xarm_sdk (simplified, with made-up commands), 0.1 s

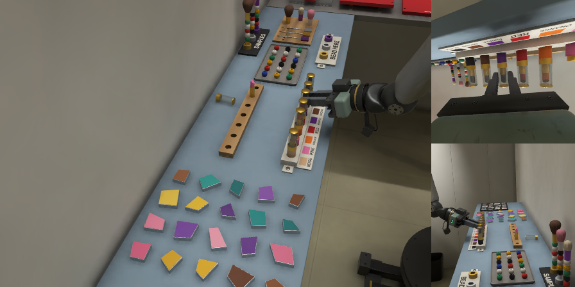R 584 71 71, 91 -24 -33, 26 97 0, 20. Base. Camera 500 1000 689, 26 -72 -64, -95 -32 -3
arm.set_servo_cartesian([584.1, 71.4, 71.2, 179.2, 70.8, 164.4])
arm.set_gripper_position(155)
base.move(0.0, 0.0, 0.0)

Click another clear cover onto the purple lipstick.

arm.set_servo_cartesian([585.2, 70.5, 61.3, 179.4, 70.5, 164.6])
arm.set_gripper_position(1)
base.move(0.1, 0.0, 0.0)
